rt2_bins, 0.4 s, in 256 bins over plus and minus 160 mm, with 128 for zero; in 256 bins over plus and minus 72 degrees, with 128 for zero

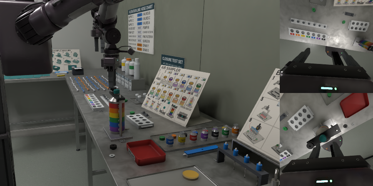R 375 -119 239, 0 -1 -100, -51 -86 1, 41. L 435 271 366, 0 0 -100, 0 -100 0, 110. Base. Camera 22 -1150 454, 42 88 -23, 90 -43 1

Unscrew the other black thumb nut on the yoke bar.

0 145 171 131 128 128 106 159 128 129 128 128 128 128 0 128 128 128
